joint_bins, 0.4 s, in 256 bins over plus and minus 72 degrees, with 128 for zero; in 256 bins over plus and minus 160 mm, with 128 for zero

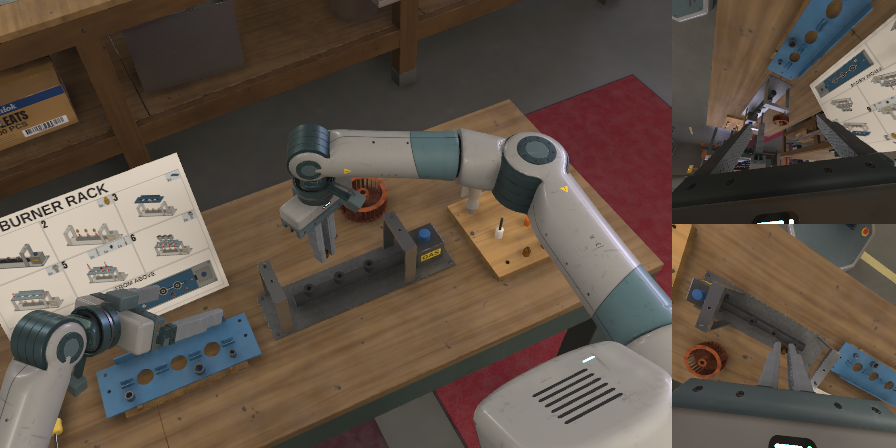R joints 92 9 -86 75 -89 95 -136, 668 16 158, -1 -1 -100, -37 93 0, 13. L joints 57 65 -37 114 99 -70 -6, 607 284 252, 39 -62 -68, 77 62 -13, 120. Torso joints 659. Base. Camera -32 235 1162, 58 -21 -78, -41 -91 -6

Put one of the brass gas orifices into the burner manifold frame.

122 124 124 124 123 122 107 0 130 125 121 108 135 118 178 239 128 128 128 128
